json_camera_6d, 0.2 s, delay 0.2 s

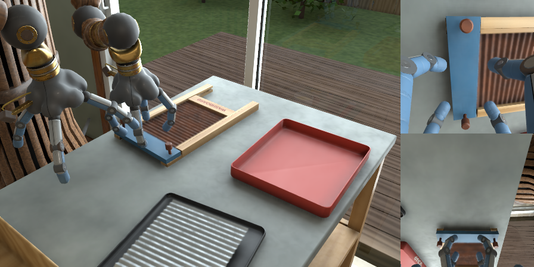R -285 10 933, 15 73 66, -6 -66 75, 195, tips 0 -137 160, 138 0 162, 0 138 162, -138 0 162. L -152 -15 1092, 10 77 63, -5 -62 78, 96, tips 0 58 179, 57 0 179, 0 -58 179, -58 0 179. Base. Camera 638, 0 -84 -54
{"right": {"position": [-0.285, 0.010, 0.933], "rotation": [-0.986, 0.154, 0.056, -0.061, -0.663, 0.746], "gripper": 0.195, "thumb": [0.000, -0.137, 0.160], "index": [0.138, 0.000, 0.162], "middle": [0.000, 0.138, 0.162], "ring": [-0.138, 0.000, 0.162]}, "left": {"position": [-0.152, -0.015, 1.092], "rotation": [-0.993, 0.112, 0.025, -0.050, -0.624, 0.780], "gripper": 0.096, "thumb": [0.000, 0.058, 0.179], "index": [0.057, 0.000, 0.179], "middle": [0.000, -0.058, 0.179], "ring": [-0.058, 0.000, 0.179]}, "base": [0.000, 0.000, 0.000]}

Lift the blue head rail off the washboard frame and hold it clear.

{"right": {"position": [-0.285, 0.010, 0.933], "rotation": [-0.986, 0.154, 0.056, -0.061, -0.663, 0.746], "gripper": 0.195, "thumb": [0.000, -0.137, 0.160], "index": [0.138, 0.000, 0.162], "middle": [0.000, 0.139, 0.162], "ring": [-0.138, 0.000, 0.162]}, "left": {"position": [-0.152, -0.009, 1.097], "rotation": [-0.993, 0.111, 0.026, -0.050, -0.632, 0.773], "gripper": 0.096, "thumb": [0.000, 0.057, 0.179], "index": [0.058, 0.000, 0.179], "middle": [0.000, -0.057, 0.179], "ring": [-0.057, 0.000, 0.179]}, "base": [0.000, 0.000, 0.000]}
